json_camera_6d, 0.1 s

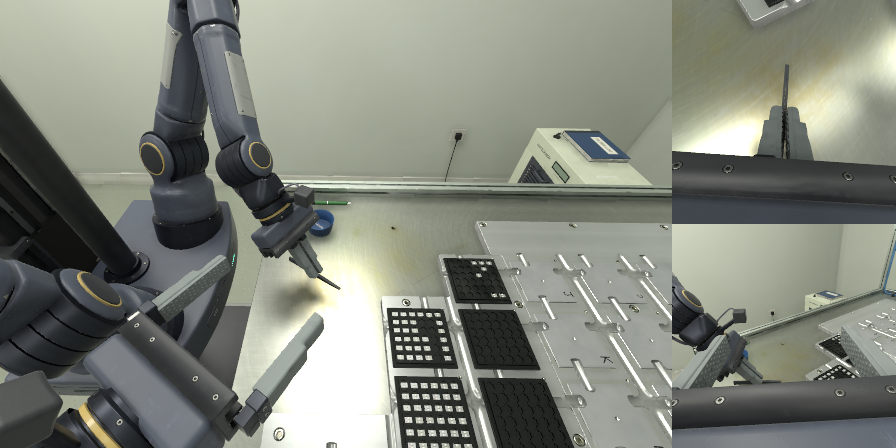R -71 69 284, 56 -55 63, 83 37 -41, 110. L -42 84 564, 46 81 36, -58 59 -57, 4. Camera 517, 1 -69 -72
{"right": {"position": [-0.071, 0.069, 0.284], "rotation": [0.010, -0.751, -0.661, 0.831, 0.373, -0.412], "gripper": 0.110}, "left": {"position": [-0.042, 0.084, 0.564], "rotation": [0.670, -0.055, -0.741, -0.579, 0.585, -0.567], "gripper": 0.004}}

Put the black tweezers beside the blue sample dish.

{"right": {"position": [-0.071, 0.068, 0.284], "rotation": [0.009, -0.751, -0.660, 0.831, 0.373, -0.413], "gripper": 0.110}, "left": {"position": [-0.042, 0.065, 0.582], "rotation": [0.738, -0.131, -0.662, -0.444, 0.645, -0.622], "gripper": 0.000}}
